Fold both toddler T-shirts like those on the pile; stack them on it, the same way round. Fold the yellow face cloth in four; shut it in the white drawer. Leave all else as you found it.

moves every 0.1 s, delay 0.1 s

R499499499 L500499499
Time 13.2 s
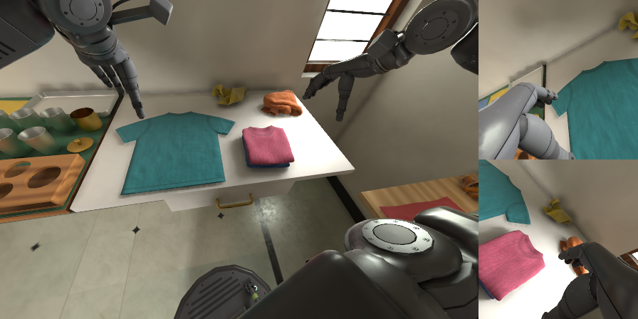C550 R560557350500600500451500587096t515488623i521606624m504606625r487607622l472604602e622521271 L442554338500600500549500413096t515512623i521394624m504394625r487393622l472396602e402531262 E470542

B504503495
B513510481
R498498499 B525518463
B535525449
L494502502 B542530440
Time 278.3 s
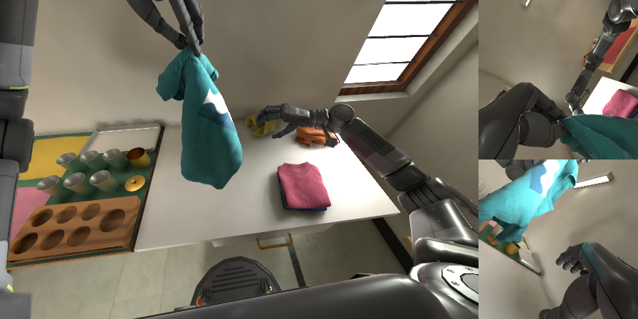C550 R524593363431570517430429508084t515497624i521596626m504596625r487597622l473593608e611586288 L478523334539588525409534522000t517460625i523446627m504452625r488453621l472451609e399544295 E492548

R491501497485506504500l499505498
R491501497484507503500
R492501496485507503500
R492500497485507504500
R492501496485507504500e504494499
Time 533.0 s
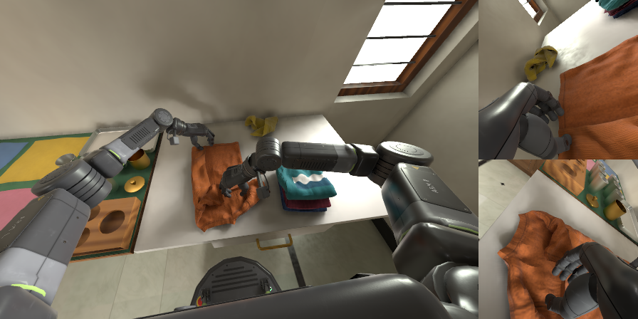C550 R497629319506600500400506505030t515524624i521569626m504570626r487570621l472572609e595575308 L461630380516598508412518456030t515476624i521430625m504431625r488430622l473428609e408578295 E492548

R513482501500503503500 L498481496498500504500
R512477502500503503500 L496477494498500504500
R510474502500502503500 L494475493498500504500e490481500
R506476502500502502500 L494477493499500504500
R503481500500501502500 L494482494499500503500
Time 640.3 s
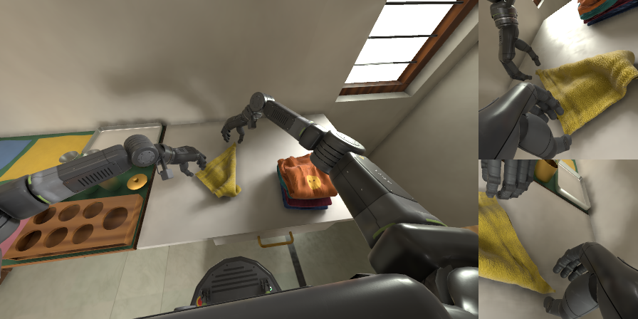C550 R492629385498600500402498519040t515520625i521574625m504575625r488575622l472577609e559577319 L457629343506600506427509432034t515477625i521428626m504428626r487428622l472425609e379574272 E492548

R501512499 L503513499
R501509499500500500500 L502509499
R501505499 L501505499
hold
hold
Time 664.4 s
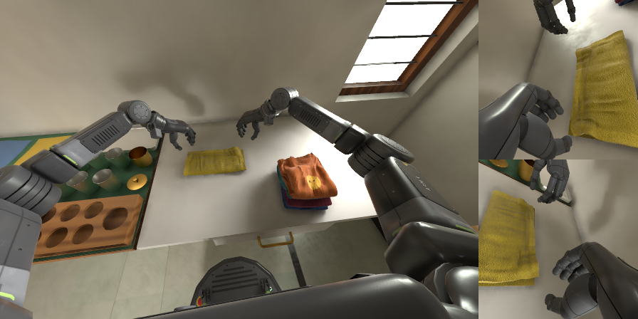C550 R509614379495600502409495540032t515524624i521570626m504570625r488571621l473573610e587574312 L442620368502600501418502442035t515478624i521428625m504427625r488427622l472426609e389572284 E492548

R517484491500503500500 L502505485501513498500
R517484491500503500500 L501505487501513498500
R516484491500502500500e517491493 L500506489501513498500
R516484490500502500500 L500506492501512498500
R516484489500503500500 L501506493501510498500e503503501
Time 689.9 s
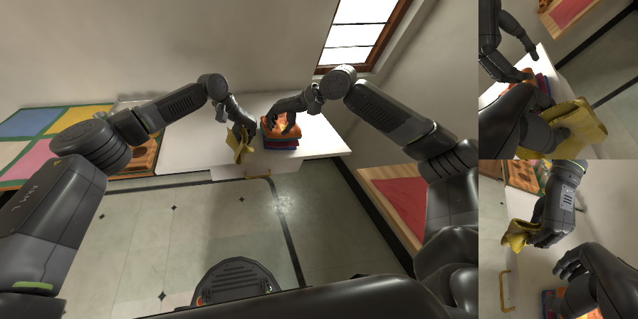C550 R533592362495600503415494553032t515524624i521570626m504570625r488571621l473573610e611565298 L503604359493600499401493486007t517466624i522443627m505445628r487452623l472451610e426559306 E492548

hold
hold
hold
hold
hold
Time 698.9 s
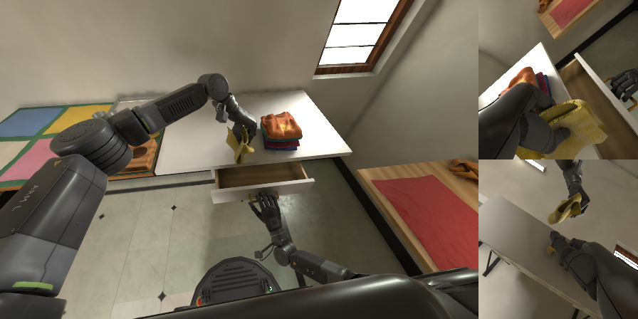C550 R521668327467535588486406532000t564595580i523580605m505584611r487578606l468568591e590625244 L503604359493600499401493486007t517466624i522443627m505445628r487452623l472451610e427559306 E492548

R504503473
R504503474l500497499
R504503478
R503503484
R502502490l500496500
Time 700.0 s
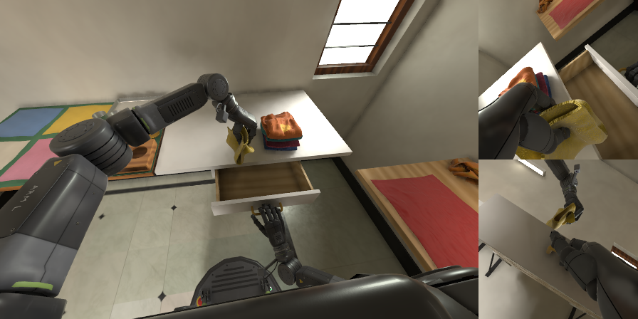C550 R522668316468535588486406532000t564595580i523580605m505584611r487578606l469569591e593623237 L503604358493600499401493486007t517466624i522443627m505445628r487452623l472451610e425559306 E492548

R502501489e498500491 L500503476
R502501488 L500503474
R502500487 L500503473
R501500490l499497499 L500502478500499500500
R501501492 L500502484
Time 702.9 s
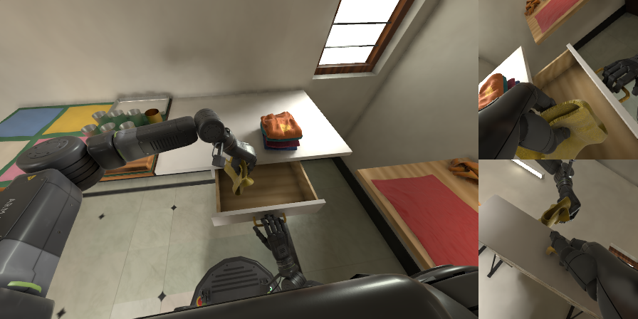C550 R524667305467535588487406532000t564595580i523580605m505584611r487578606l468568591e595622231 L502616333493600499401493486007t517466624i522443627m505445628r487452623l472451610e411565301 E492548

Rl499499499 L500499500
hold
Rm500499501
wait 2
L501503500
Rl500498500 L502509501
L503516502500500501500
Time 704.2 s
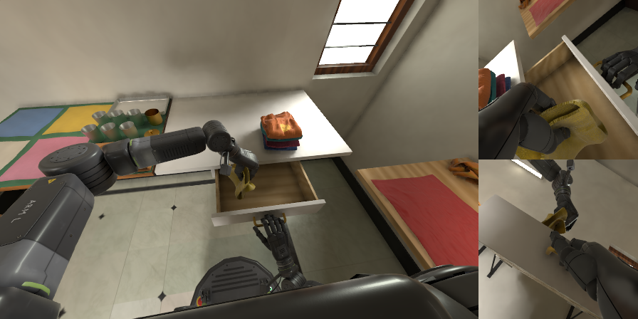C550 R524667305467535588487406532000t564595580i523580605m505584611r487578606l468568591e595622231 L505628334491600498401491486007t517466624i522443627m505445628r487452623l472451610e415572301 E492548

Rm501500500l500499500 L503523501500500502500e509506501
L503523500500500503500e511505502
L503522501500500504500
R500501498 L503523500500500504500
Rm499500500 L503522500500500504500
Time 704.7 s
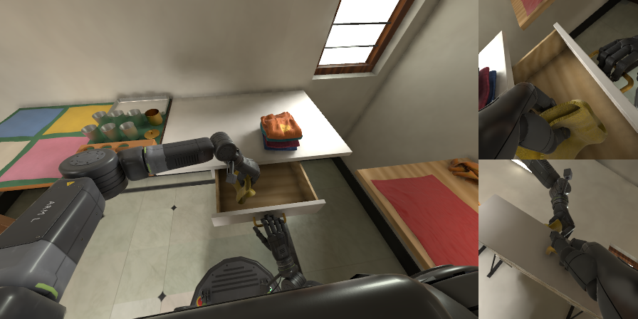C550 R524668305467535588487406532000t564595580i523580605m506584611r487578606l468569591e595622231 L506640335485599498402485486007t517466624i522443627m505445628r487452623l472451610e421576302 E492548

L504520500500499504500
L509517501500500504500
Rl500498500 L514516502499500504500
L518515502499500504500
L519514503500500505500
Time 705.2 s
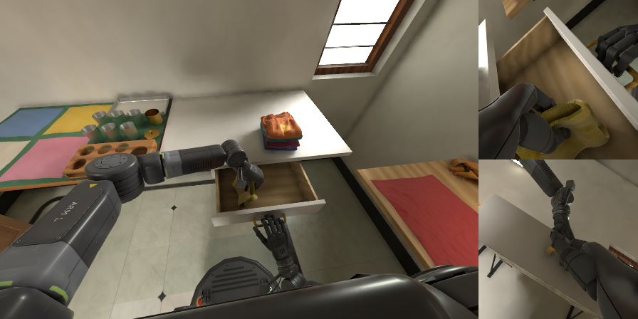C550 R524668305467535588487406532000t564595580i523580605m505584611r487578606l468569591e595622231 L511650335479598497403478486007t517467625i522443627m505446627r487452623l472451610e431580302 E492548

Rl500497499 L519514503500500504500
L519515503500500503500
Rm500501500 L515516502500500503500e525516495
L511517502e521519492
L506516500e514518492
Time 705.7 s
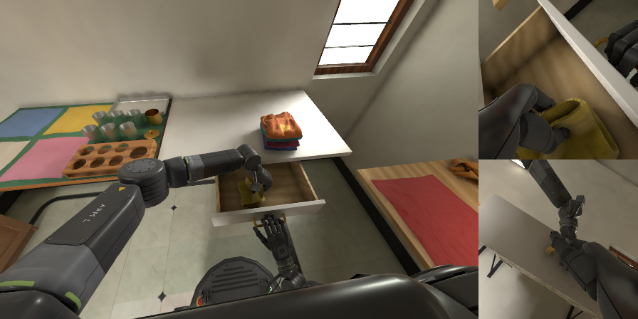C550 R524668305467535588487406532000t564595580i523580605m505584611r487578606l468569591e595622231 L520658337473596496405473487007t517467625i522443627m505446627r487452623l472451610e444586301 E492548

L502512500e508512494
L500507500e504508497
hold
hold
hold
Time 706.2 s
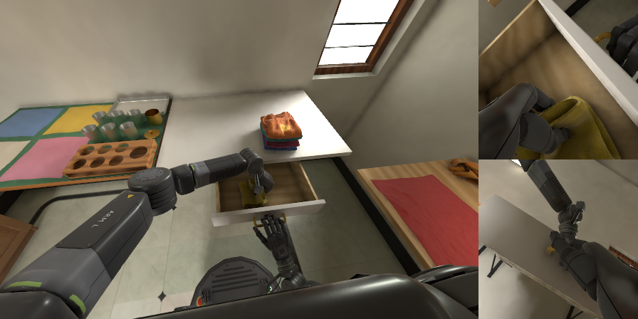C550 R524668305467535588487406532000t564595580i523580605m505584611r487578606l468569591e595622232 L521661337473596496405473486007t517467625i522444627m505446627r487452623l472451610e446589300 E492548

hold
L500500500t504455476i496529486m500517491r501501499
L501500500500500499500t501470488i498515494m499504496r499490502l496490502
L502500501500500498500t498506500i499485500m499479500r498475502l496471502
L502500501500499497500t498532500i499468499m501466499r498459500l499461499
L502500500501499497500t498537499i498463497m501464497r500464498l502467497
L501501500501500497500t499537497i498465496m501470497r502477497l504482496
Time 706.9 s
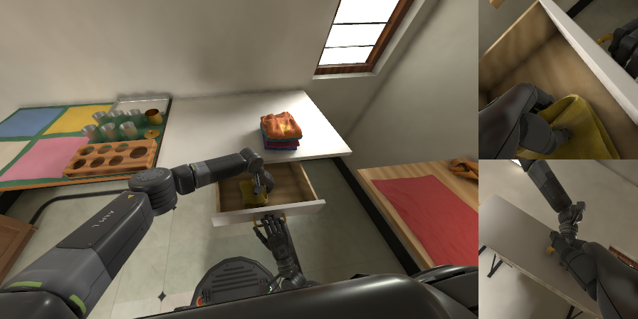C550 R524668305467535588487406532000t564595580i523580605m505584611r487578606l468569591e595622232 L522660337476597496404475486040t516481626i522427627m504425627r485421624l468419611e446589299 E492548

L501502500500500498500t499518497i498473495m501477496r502490498l503491497
Rl499498500 L502503500500500498500t500503499i499480495m501485497l502495498
Rm500499500 L503503500500500498500t500495501m501490498
L502502500i500494499m501495500
L502501500500500499500t500497501i500500501m501498501
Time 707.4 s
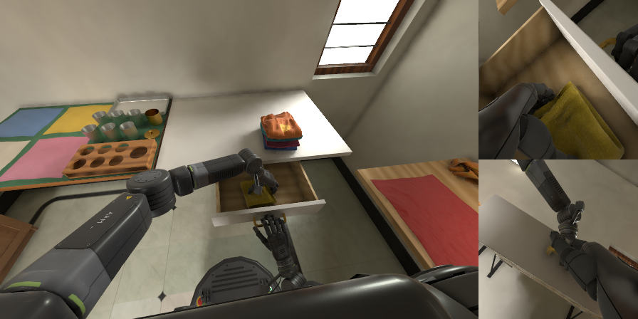C550 R524668305467535588487406532000t564595580i523580605m505584611r487578606l468569591e595622232 L524660337481598498403480486091t515503624i520394621m504398622r487405622l472405607e445590299 E492548

L502501500500500498500i500503502m500500502
L502501500500500498500i500506502m500501502
L502501500500500498500i500507502m500502502
L502501500t500495501i500509503m500502502r501504500l500503501
Rm500501500 L502501500500500498500t500489501i500511503m500504501
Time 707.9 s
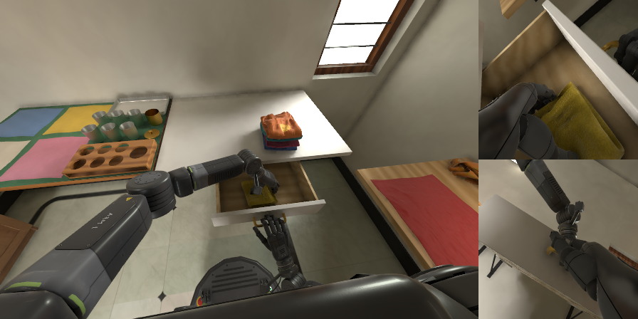C550 R524668305467535588487406532000t564595580i523580605m505584611r487578606l468569591e595622231 L525660338484599498402484485085t515501624i521399624m504402625r487405622l472405607e445591298 E492548

L502500500500500498500t501484501i500512502m500505501
Rl499498499 L502500500500500498500t501485500i500510501
L502500500500500498500t500491500m500503500r500502500l500501501
L502500501500500498500t500497500i500504500m500503500r500504500l500503501
Rl499498500 L502500501500500498500t500500499i500503499m500504499r500507500l500506501
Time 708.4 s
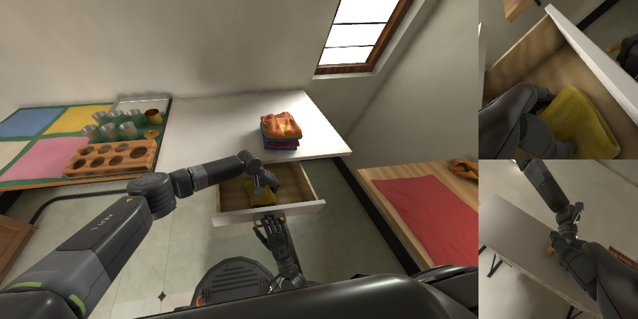C550 R524668305467535588487406532000t564595580i523580605m505584611r487578606l467568591e595622231 L527660338488599498402488485061t515486625i521412626m504408625r488409622l472407608e445592298 E492548

Rl498498500 L502500500500500498500t500501499m500503500l500505501
Rl499498500 L503500500501500497500t500501499r500505500l500502499
L503499500t500499500i500501500m500503500r500504500l499501499
L502499500500500497500t500499500r500504500
L502499501500500497500
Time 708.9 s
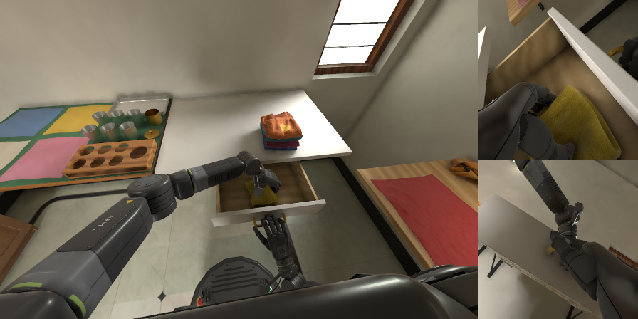C550 R524668305467535588487406532000t564595580i523580605m505584611r487578606l466568591e595622231 L528660338491600499401491485060t515489624i521415625m504412625r488417622l473416610e445593297 E492548

L502500501l500501500
L502499501501500498500
L502493500t500499500
Rl499497500 L502486500
L502477500500500499500
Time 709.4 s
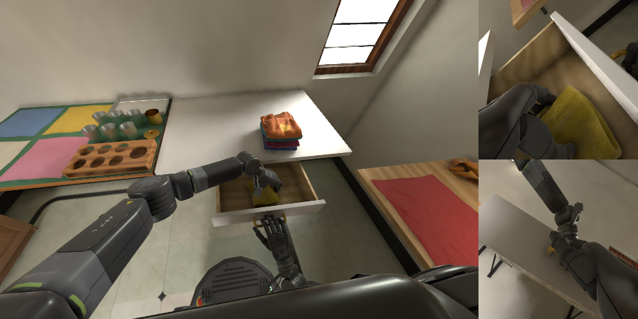C550 R524668305467535588487406532000t564595580i523580605m505584611r487578606l466568591e595622231 L530659338494600500401494485059t515489624i521416626m504414625r488419622l472417610e444593297 E492548

L500471500
L498467500500499499500t500507500i500495500m500497500r500491500l500492499
L496466498500499498500t500512500i500490500m500492500r500486500l500488497e486485507
Rl499498499 L494466497500499497500e483485507
L492466496500498497500l500494498
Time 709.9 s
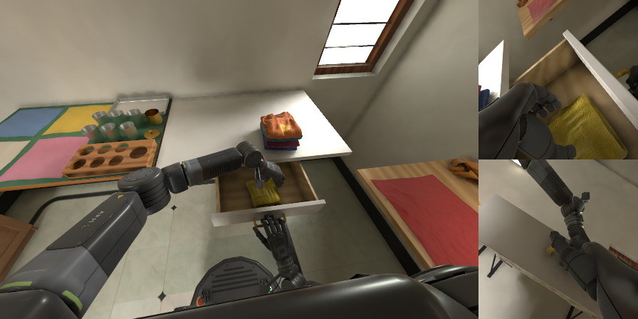C550 R524668305467535588487406532000t564595580i523580605m505584611r487578606l466568591e595622231 L530644338497600500401497484072t515496625i521409626m504409625r488409622l472409608e438586301 E492548

L491468495500498498500
Rm500500501 L490470494500498498500
L487473494500497498500
L484474494500495498500
Rl499498500 L481475493500494498500
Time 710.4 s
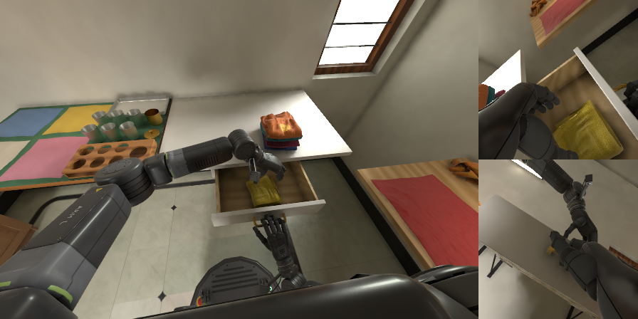C550 R524667305467535588487406532000t564595580i523580605m505584611r487578606l465568591e595622231 L525629335501600501402501480079t515500624i521406626m504406625r488405622l472405607e428581301 E492548

L478476492500494498500
L475478491500495498500
L473480491500495498500
Rm501500500 L476484492500496498500
L481489494500497499500
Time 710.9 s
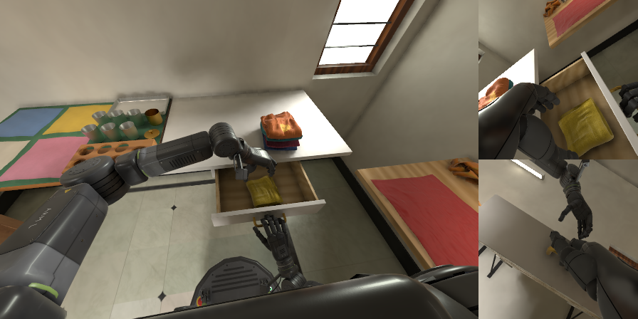C550 R524667305467535588487406532000t564595580i523580605m505584611r487578606l465568591e595622231 L514618331504600502405505470079t515501624i521406626m504406625r488405622l472405607e414579298 E492548

L490495496
L496498499
L500499500500500500500
Rm499500500
hold
R500500501 L497499499500499500500
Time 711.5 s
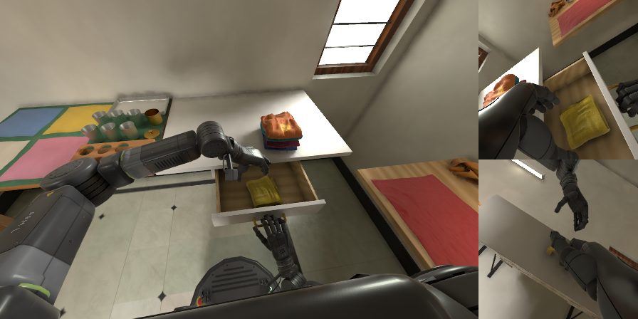C550 R524667305467535588487406532000t564595580i523580605m505584611r487578606l465568591e595622231 L510616330505600502405505469079t515501624i521406626m504406625r488405622l472405607e411578297 E492548

R500500505l500498499 L491498498500498500500
R499500511 L483497496500497500500e484495494
R498500518m499501500 L476495494500495500500
R498500522 L473494493500494500500
R498500523l499499500 L472494493499494500500
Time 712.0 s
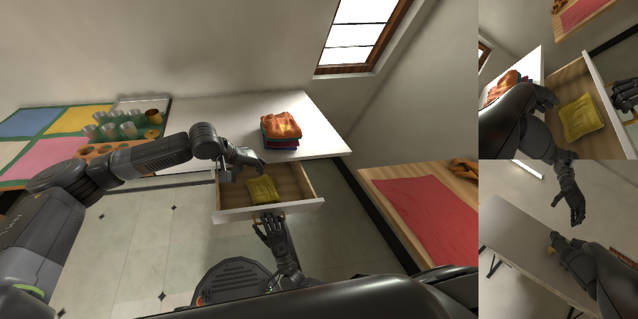C550 R523667309467534588487406532000t564595580i523580605m505583611r487578606l465567591e594623235 L503614328505600503407505463079t515501624i521406626m504406625r488405622l472405607e403577294 E492548

R498500523 L473495494499494500500
R498500523m499502501 L474495494500494500500
R498500523l500499500 L475495494500494500500
R498500523l501500500 L476495494499494500500
R498500523 L478495495499493500500
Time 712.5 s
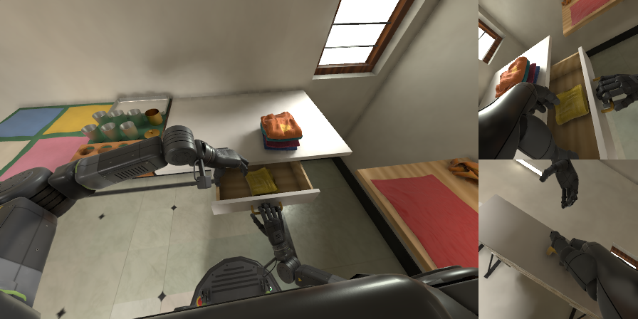C550 R522667320467534588487406532000t564595580i523580605m505583611r487578606l464567591e592624240 L490612324505600503412506454079t515501624i521406626m504406625r488405622l472405607e392575286 E492548

R498500524m500502501 L478495495500493500500
R498499524l500499500 L478495495500494500500
R497499524m499502501 L479496495500494500500
R497499523 L480496496500494500500
R497499523m499503501e491504510 L481496496500494501500
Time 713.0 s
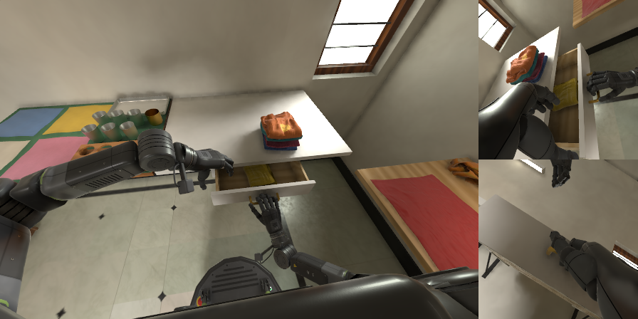C550 R520667330467534588487406532000t564595580i523580605m505583611r487578606l464568591e589626247 L479610321505600503417506444079t515501624i521406626m504406625r488405622l472405607e383574278 E492548

R498499523e491503510 L482496496499494501500
R497499523e491503512 L483496496499494500500
R497499523m500503502e491502514 L483496497500493500500
R497499523e491502514 L483497497500493500500
R497499523m500504502e491502514 L484496497500494500500
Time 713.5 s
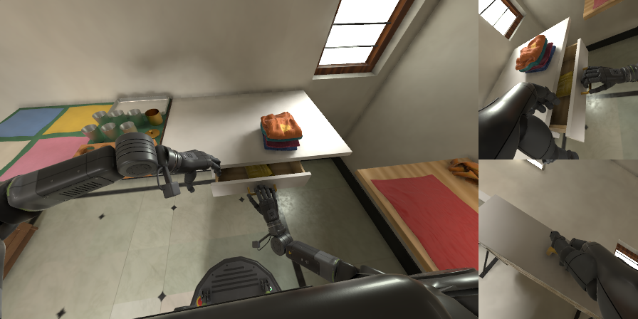C550 R519667341467534588488406532000t564595580i523580605m505583611r487578606l464568591e585627252 L470608319504600504424505435079t515501624i521406626m504406625r488405622l472405607e377572272 E492548

R497500523 L485497497500494500500
R497500523 L486497498500494500500
R497500523 L487497498500494500500
R497500523 L488497499500494500500
R497500523m499505501 L488497499500495500500
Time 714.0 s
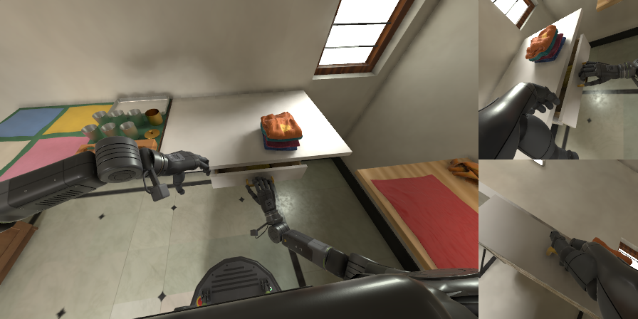C550 R517667351467534588488406532000t564595580i523580605m505583611r487578606l464568591e581627260 L463606318504600504431506427079t515501624i521406626m504406625r488405622l472405607e373570265 E492548

R497500520 L490497499499497500500
R498500516 L493498499499498500500
R499500510 L496499500
Rm501499499
R500500501
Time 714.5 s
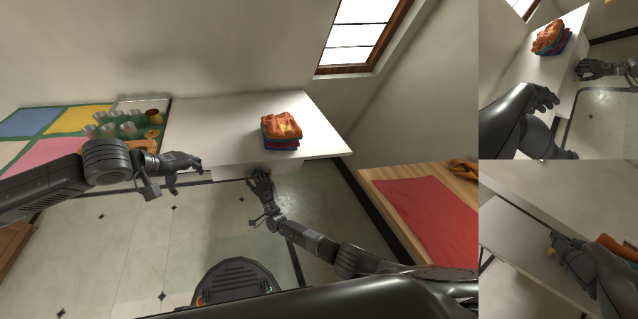C550 R516667359467534588488406532000t564595580i523580605m504587611r487578606l464568591e578627265 L459606317504600504435505424079t515501624i521406626m504406625r488405622l472405607e371569262 E492548

Rm501498500
hold
Rm500498501
L501499500
Lt500503500i500497500m500497500r500497500l500498499
R500494499 Lt500509499i500495500m500491500r500491500l500494497
R501487498 Lt500511499i500490499m500488501l500492496
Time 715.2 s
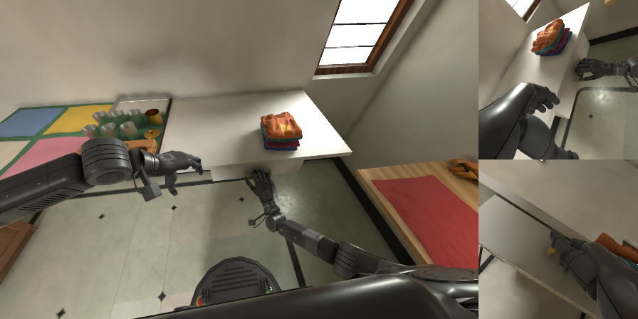C550 R516667359467534588488406532000t564595580i523580605m505584611r487578606l464567591e578627264 L459606317504600504435505424086t515504624i521403626m504403625r488402622l472403606e371569262 E492548

R502477496 Li500491498m500491500r500492500
R503472493499500500500 Lt500504499i500494499r500495500l500496498
R506471487497500499500l500500499e524496478
R510473482495500498500m500500499l503502500
R513474480494499497500
